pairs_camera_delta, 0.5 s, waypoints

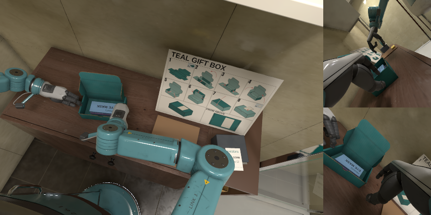R -153 46 729, -7 31 95, 16 -93 32, 36, tips 15 12 124, 15 82 125, 7 44 74. L -362 -13 796, 44 44 78, -89 9 45, 13, tips 15 -27 125, 15 -66 125, 7 -43 74. Base. Camera 797, 8 -43 -90

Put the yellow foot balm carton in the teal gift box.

R: position x=+113 y=+36 z=+2 rotation rx=-4.4 ry=+1.2 rz=+4.9 grip=-1 thumb thumb_x=+1 thumb_y=+0 thumb_z=+0 index index_x=+0 index_y=+0 index_z=+0 middle middle_x=+0 middle_y=+0 middle_z=+0 | L: position x=-4 y=+4 z=+8 rotation rx=-0.1 ry=-1.2 rz=+0.4 grip=-13 thumb thumb_x=+0 thumb_y=+0 thumb_z=+0 index index_x=+2 index_y=+12 index_z=-3 middle middle_x=+0 middle_y=+1 middle_z=-1 | base forward=+1 left=+0 turn_left=+0.0
